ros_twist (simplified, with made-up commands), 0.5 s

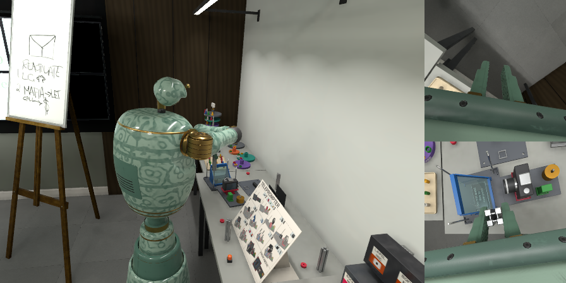R 506 30 243, 43 -26 -87, -51 -86 1, 22. L 566 444 165, -2 0 -100, 17 99 0, 22. Base. Camera -726 -937 919, 73 59 -35, 64 -77 4

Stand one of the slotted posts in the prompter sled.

right_twist: {linear: {x: -0.001, y: 0.000, z: -0.103}, angular: {x: 0.00, y: 0.00, z: 0.00}}
right_gripper: {position: 0.000}
left_twist: {linear: {x: 0.000, y: 0.000, z: 0.000}, angular: {x: 0.00, y: 0.00, z: 0.00}}
left_gripper: {position: 0.022}
cmd_vel: {linear: {x: 0.000, y: 0.000}, angular: {z: 0.000}}
